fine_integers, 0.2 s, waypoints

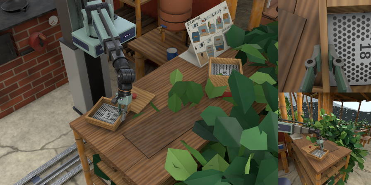R 585 -309 867, 13 -35 -93, -94 -33 -1, 11. Base. Camera 1552 -1043 2082, -56 50 -66, 69 72 -4
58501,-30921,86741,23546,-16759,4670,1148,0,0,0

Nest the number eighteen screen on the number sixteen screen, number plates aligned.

58768,-29587,93562,20599,-19590,3985,0,0,-42,0
